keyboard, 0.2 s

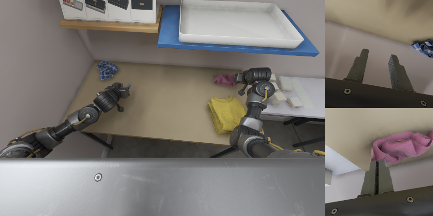R 478 593 535, 16 81 56, -97 2 25, 3. L -215 556 469, 15 50 85, -99 7 13, 36. Base. Head 0 60. Camera 1442, 0 87 50, 100 0 0

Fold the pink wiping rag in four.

R> a21 r10 s1 i3 q1 l1 z3
